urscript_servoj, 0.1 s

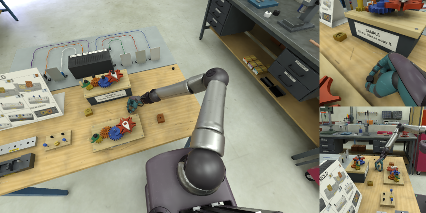R joints 27 88 50 90 8 7 -48, 532 256 16, -32 53 -79, 86 51 0, 8, tips 15 29 124, 16 61 126, 6 43 74, -10 40 66, -21 39 60. Torso joints 765. Base. Camera 11 142 837, 53 -9 -85, -17 -99 0
servoj([0.4636, 1.5287, 0.8730, 1.5630, 0.1395, 0.1243, -0.8340])
rq_move(234)
set_thumb([0.015, 0.029, 0.124])
set_index([0.016, 0.061, 0.126])
set_middle([0.006, 0.043, 0.074])
set_ring([-0.010, 0.040, 0.066])
set_little([-0.021, 0.039, 0.060])
set_torso([0.765])
set_base([0.000, 0.000, 0.0000])

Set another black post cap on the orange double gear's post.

rq_move(255)
set_thumb([0.016, 0.042, 0.121])
set_index([0.018, 0.050, 0.122])
set_middle([0.006, 0.043, 0.072])
set_ring([-0.010, 0.040, 0.064])
set_little([-0.020, 0.039, 0.057])
